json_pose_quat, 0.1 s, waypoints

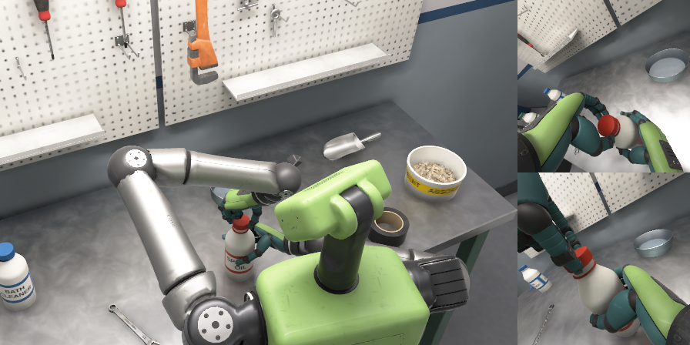R 428 82 990, -11 90 -42, 99 12 0, 68, tips 15 11 124, 21 99 126, 4 88 126, -12 90 121, -27 90 108. L 429 69 1097, -2 2 -100, -68 -73 0, 35, tips 15 -22 124, 23 -73 126, 6 -71 125, -10 -43 56, -22 -42 51. Camera -570 366 2199, 70 -23 -67, -27 -96 5
{"right": {"position": [0.428, 0.082, 0.990], "rotation": [0.404, -0.558, -0.631, -0.356], "gripper": 0.068, "thumb": [0.015, 0.011, 0.124], "index": [0.021, 0.099, 0.126], "middle": [0.004, 0.088, 0.126], "ring": [-0.012, 0.090, 0.121], "little": [-0.027, 0.090, 0.108]}, "left": {"position": [0.429, 0.069, 1.097], "rotation": [0.006, -0.931, 0.364, 0.011], "gripper": 0.035, "thumb": [0.015, -0.022, 0.124], "index": [0.023, -0.073, 0.126], "middle": [0.006, -0.071, 0.125], "ring": [-0.010, -0.043, 0.056], "little": [-0.022, -0.042, 0.051]}}

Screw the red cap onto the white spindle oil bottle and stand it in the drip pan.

{"right": {"position": [0.428, 0.081, 0.990], "rotation": [0.403, -0.559, -0.633, -0.353], "gripper": 0.052, "thumb": [0.017, 0.052, 0.113], "index": [0.021, 0.086, 0.129], "middle": [0.004, 0.071, 0.123], "ring": [-0.012, 0.083, 0.121]}, "left": {"position": [0.429, 0.069, 1.091], "rotation": [0.007, -0.913, 0.408, 0.010], "gripper": 0.020, "thumb": [0.017, -0.037, 0.121], "index": [0.022, -0.065, 0.125], "middle": [0.007, -0.065, 0.124], "ring": [-0.010, -0.042, 0.056]}}
